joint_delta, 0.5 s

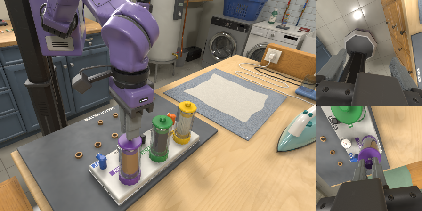R joints 155 44 -60 55 30 -90 -65, 283 -774 206, 0 0 -100, 38 -92 0, 15. L joints 126 5 77 87 95 101 -136, 417 -75 247, 0 0 -100, 0 -100 0, 94. Torso joints 751. Base. Camera 244 -1114 509, 23 79 -56, 97 -22 8

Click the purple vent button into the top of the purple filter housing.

R470512506517498551472485 L498495499494500501498500
